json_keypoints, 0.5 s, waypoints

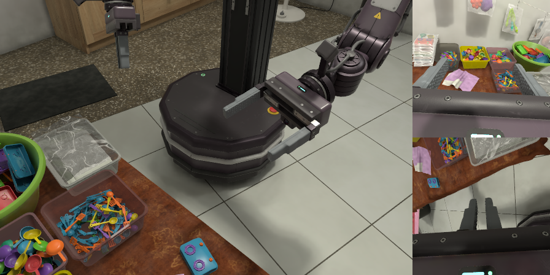R 474 56 231, 34 38 -86, -27 -84 -47, 13. L 519 459 289, 95 -25 -20, -24 -97 5, 105. Camera 873 673 647, -55 -48 -68, -67 74 2
{"right": {"points": [433.4, 10.3, 334.3, 478.8, 69.2, 238.7, 470.1, 41.9, 223.3]}, "left": {"points": [404.7, 488.9, 312.7, 503.4, 398.7, 292.1, 533.8, 519.8, 286.3]}}

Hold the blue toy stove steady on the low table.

{"right": {"points": [453.8, 41.4, 329.5, 493.2, 85.8, 224.0, 475.2, 61.4, 212.0]}, "left": {"points": [436.0, 506.1, 303.5, 529.7, 410.8, 282.7, 567.4, 530.0, 282.0]}}
